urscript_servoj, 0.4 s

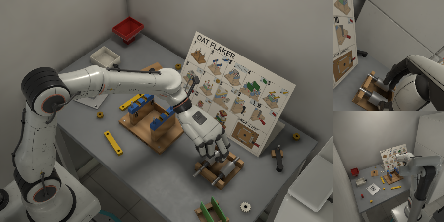R joints 15 13 110 -80 71 91, 543 -314 929, -1 -24 -97, -2 -97 24, 44, tips 21 34 177, 33 99 178, 9 99 178, -14 57 94, -31 56 85. Torso joints 418. Base. Camera -110 -724 2101, 45 43 -78, 67 -74 -2
servoj([0.2569, 0.2267, 1.9262, -1.3954, 1.2373, 1.5868])
rq_move(173)
set_thumb([0.021, 0.034, 0.177])
set_index([0.033, 0.099, 0.178])
set_middle([0.009, 0.099, 0.178])
set_ring([-0.014, 0.057, 0.094])
set_little([-0.031, 0.056, 0.085])
set_torso([0.418])
set_base([0.000, 0.000, 0.0000])

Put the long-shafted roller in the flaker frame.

servoj([0.2526, 0.2749, 1.9559, -1.4281, 1.1960, 1.6892])
set_thumb([0.022, 0.033, 0.177])
set_index([0.033, 0.099, 0.179])
set_little([-0.030, 0.056, 0.085])
set_base([0.000, 0.000, 0.0002])
